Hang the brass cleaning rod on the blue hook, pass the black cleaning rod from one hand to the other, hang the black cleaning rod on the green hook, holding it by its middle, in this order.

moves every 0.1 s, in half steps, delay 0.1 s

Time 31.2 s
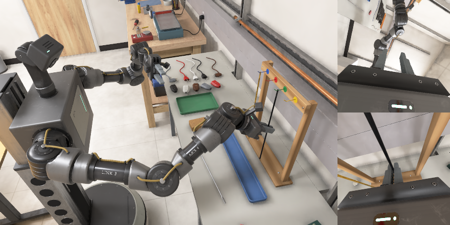C539 R584661415585550514516500401004e483655364 L483632473540505408518402502035e433679564

R500500500500500500516
hold
hold
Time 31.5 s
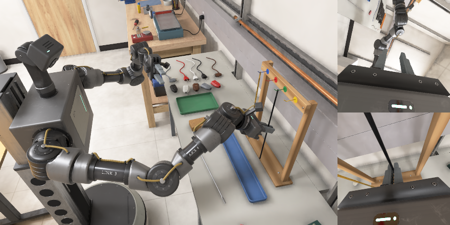C539 R584661415585550514516500401004e483655364 L483632473540505408519402502035e433679564

hold
hold
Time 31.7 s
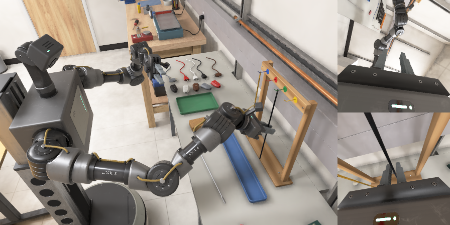C539 R584661415585550514516500401020e483655364 L483632473540505408518402502035e433679564

hold
R492502498500500500510
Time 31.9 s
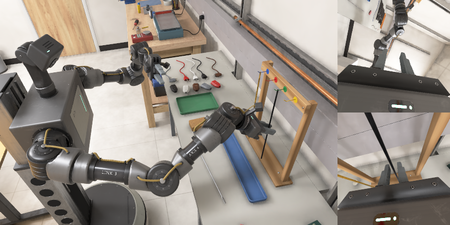C539 R584661415585550514516500401020e483655364 L483632473540505408519402502035e433679564

R472508495
R446516492
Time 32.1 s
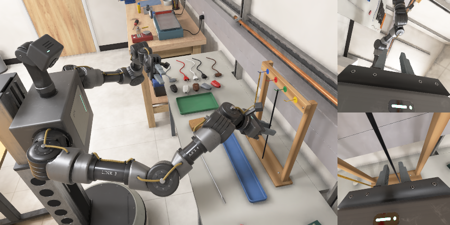C539 R584661415585550514516500401030e483656364 L483632473540505408518402502035e433679564

R417526486
R403530482
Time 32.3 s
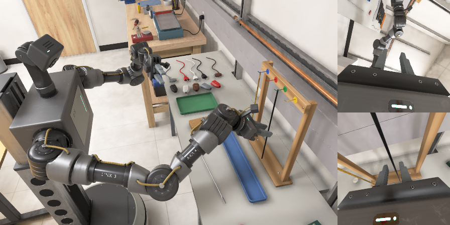C539 R579663415585550514516500401030e482659361 L483632473540505408519402502035e433679564

R412528482
R437520487
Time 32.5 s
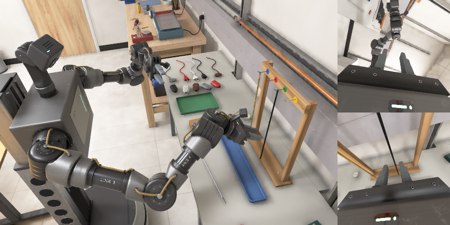C539 R569666413586550514516500401030e479666357 L483632473540505408518402502035e433679564

R467512493
hold
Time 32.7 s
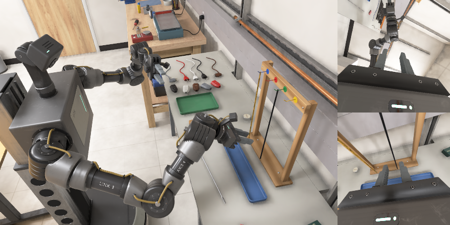C539 R562668412586550514516500401030e478670355 L483632473540505408518402502035e433679564

hold
hold
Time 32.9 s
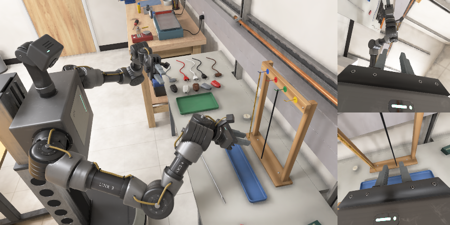C539 R561669411586550514516500401030e477670355 L483632473540505408519402502035e433679564

hold
hold
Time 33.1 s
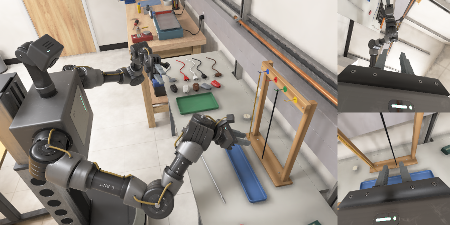C539 R561669411585550514516500401030e478670355 L483632473540505408519402502035e433679564

hold
hold
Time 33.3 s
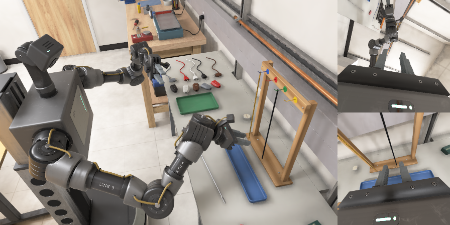C539 R561669411585550514516500401030e478670355 L483632473540505408519402502035e433679564

hold
hold
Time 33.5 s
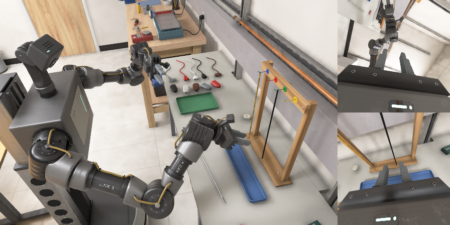C539 R561669411585550514516500401030e478670355 L483632473540505408519402502035e433679564

hold
hold
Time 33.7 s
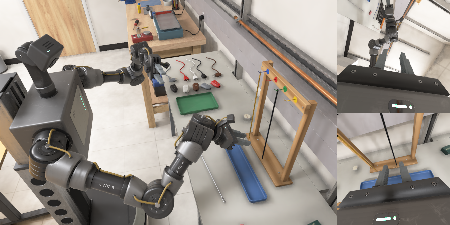C539 R561669411585550514516500401030e478670355 L483632473540505408519402502035e433679564

done
